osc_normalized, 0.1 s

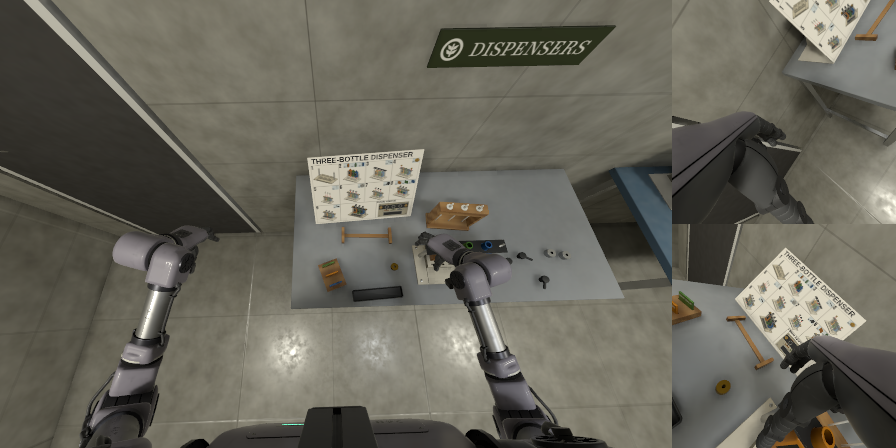R 386 -320 167, 0 1 -100, 91 42 0, 87, tips 15 -5 125, 25 95 126, 5 100 125, -11 40 66, -27 38 59. L 394 404 240, -22 22 -95, -92 26 28, 96, tips 15 12 123, 26 -105 124, 5 -106 125, -16 -106 122, -40 -102 103. Base. Camera 216 -2 917, 36 -1 -93, -3 -100 0

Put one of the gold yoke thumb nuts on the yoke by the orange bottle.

[-0.021, 0.117, -0.085, -0.004, -0.003, 0.108, -0.45, 0.000, 0.006, -0.001, -0.002, -0.021, 0.001, 0.000, -0.022, 0.000, 0.000, 0.000, 0.000, 0.000, 0.000, 0.000, 0.000, 0.000, 0.000, 0.000, 0.000, 0.000, -1.00, 0.000, 0.000, 0.000, 0.000, 0.000, 0.000, 0.000, 0.000, 0.000, 0.000, 0.000, 0.000, 0.000, 0.000, 0.000, 0.000, 0.000, 0.000]
